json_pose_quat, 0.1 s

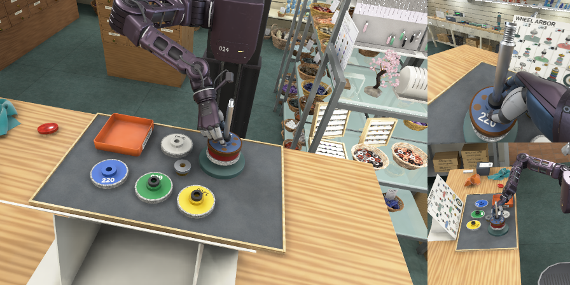R 535 28 106, 0 52 -85, 100 1 0, 22, tips 14 15 104, 13 62 106, 5 36 62, -8 34 55, -18 32 50. Base. Camera 1192 36 661, -75 -4 -66, -14 99 10
{"arm": {"position": [0.535, 0.028, 0.106], "rotation": [0.193, -0.678, -0.683, -0.191], "gripper": 0.022, "thumb": [0.014, 0.015, 0.104], "index": [0.013, 0.062, 0.106], "middle": [0.005, 0.036, 0.062], "ring": [-0.008, 0.034, 0.055], "little": [-0.018, 0.032, 0.050]}, "base": [0.000, 0.000, 0.000]}

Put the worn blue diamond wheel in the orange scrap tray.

{"arm": {"position": [0.534, 0.028, 0.105], "rotation": [0.193, -0.679, -0.683, -0.190], "gripper": 0.006, "thumb": [0.014, 0.035, 0.100], "index": [0.015, 0.044, 0.101], "middle": [0.005, 0.036, 0.060], "ring": [-0.008, 0.034, 0.053], "little": [-0.018, 0.032, 0.048]}}
